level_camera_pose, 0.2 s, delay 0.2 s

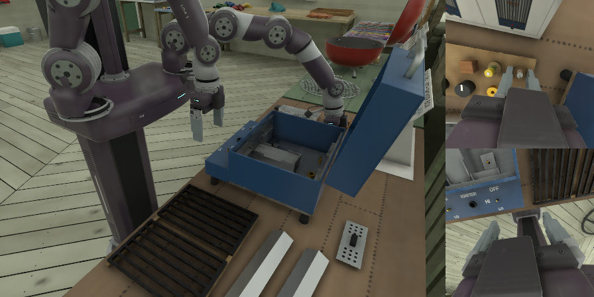R -41 387 670, 0 100 0, -53 0 -85, 94. L 428 554 845, 22 97 -14, -53 0 -85, 30. Base. Camera 594, 0 56 83, 100 0 0
R490597418500600500447500415094 L607639461522597486447500415030 B500500500

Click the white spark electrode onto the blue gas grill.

hold
